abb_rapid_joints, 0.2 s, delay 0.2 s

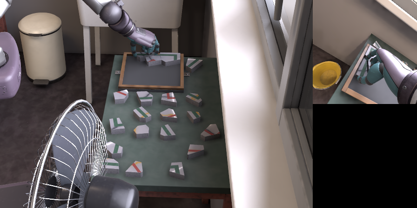R joints -54 62 -38 96 -54 -9 115, 600 233 35, 7 17 -98, 98 -20 3, 41, tips 15 9 124, 15 85 125, 6 45 62, -10 43 56, -22 42 51. Torso joints 694. Base. Camera 235 -1382 1052, 20 77 -60, 97 -24 1
MoveAbsJ [-54.2,62.2,-37.8,95.8,-54.0,-8.6,114.7], vmax, fine, tool0;
g_MoveTo 40.8;
Set_thumb [15.2,8.9,124.2];
Set_index [14.9,84.7,125.3];
Set_middle [6.2,44.8,62.4];
Set_ring [-10.0,43.3,55.6];
Set_little [-21.9,42.0,51.0];
Set_torso [693.9];
Set_base [0.0,0.0,0.0];

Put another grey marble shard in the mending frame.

MoveAbsJ [-62.0,67.8,-47.1,98.1,-44.5,-14.3,114.0], vmax, fine, tool0;
g_MoveTo 45.0;
Set_thumb [15.2,5.3,124.3];
Set_index [14.9,88.3,125.5];
Set_middle [6.2,44.8,62.3];
Set_ring [-10.1,43.5,55.4];
Set_little [-21.6,42.0,51.0];
Set_base [-0.1,0.0,0.0];
